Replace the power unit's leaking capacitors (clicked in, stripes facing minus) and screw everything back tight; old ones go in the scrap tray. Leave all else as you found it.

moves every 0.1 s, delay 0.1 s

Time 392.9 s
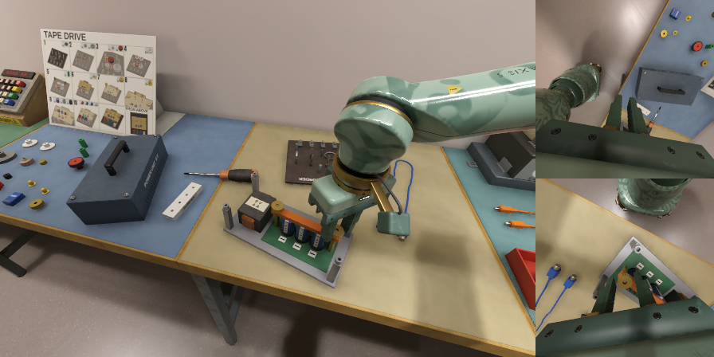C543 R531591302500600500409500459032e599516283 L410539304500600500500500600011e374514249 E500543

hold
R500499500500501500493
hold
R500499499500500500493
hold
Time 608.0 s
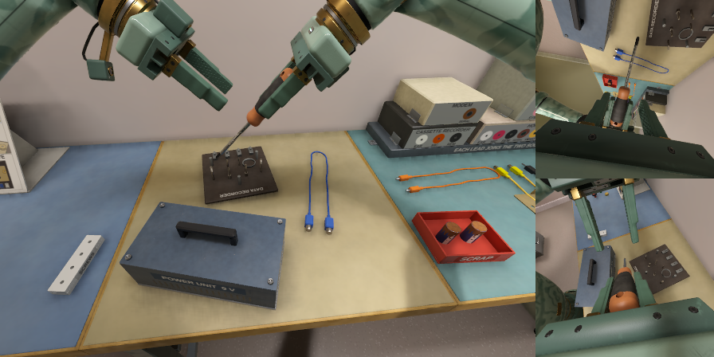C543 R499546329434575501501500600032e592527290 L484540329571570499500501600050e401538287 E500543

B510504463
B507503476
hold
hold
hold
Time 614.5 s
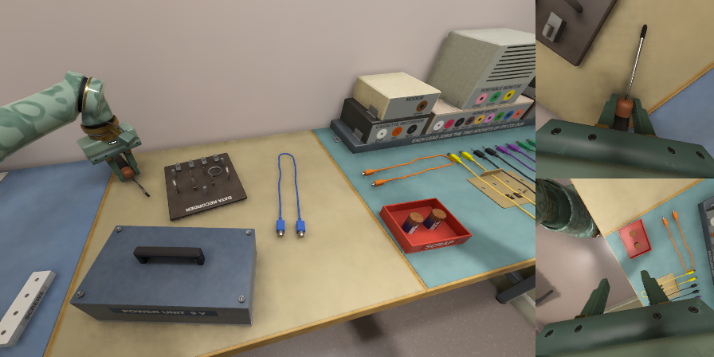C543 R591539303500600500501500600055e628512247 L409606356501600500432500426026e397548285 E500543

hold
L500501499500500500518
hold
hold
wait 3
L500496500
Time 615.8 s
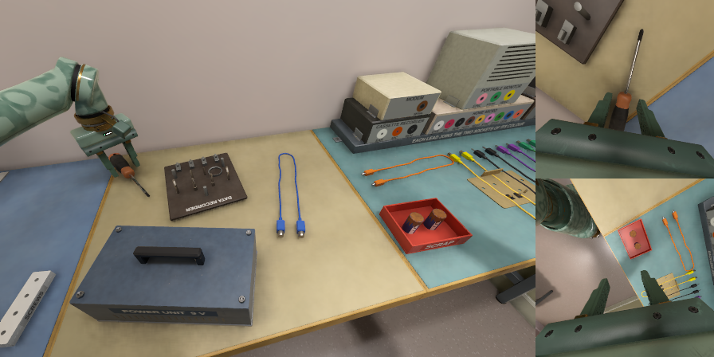C543 R591539303500600500501500600055e628512247 L409598356501600500432500426044e397544285 E500543

L504449483
L506452475e484480486
L507455469
L507457466499500500500
L508460466
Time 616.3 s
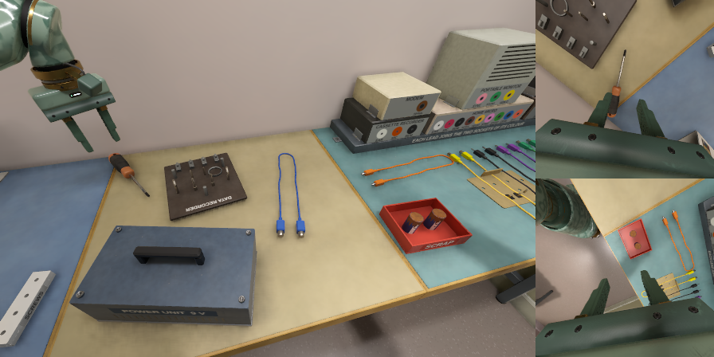C543 R591539303500600500501500600055e628512247 L411573346501600500432501426044e390532279 E500543

L508465469
L506473476
L503483484
L502491491
hold
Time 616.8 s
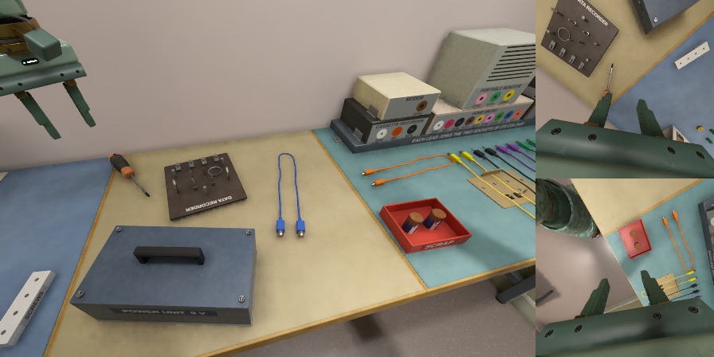C543 R591539303500600500501500600055e628512247 L414557333501600500432500426044e384524272 E500543

hold
hold
hold
hold
hold
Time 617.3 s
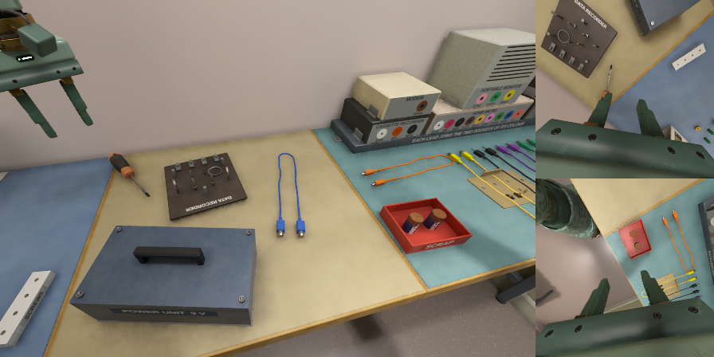C543 R591538303500600500501500600055e628512247 L414556332501600499432500426044e384524271 E500543

hold
hold
hold
hold
hold
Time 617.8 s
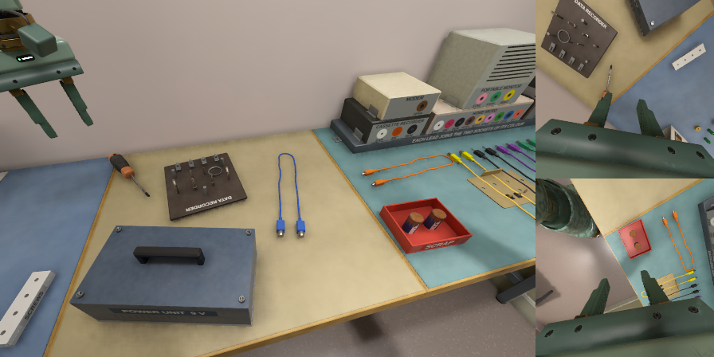C543 R591538303500600500501500600055e628512247 L414556332501600499432500426044e384524271 E500543

done
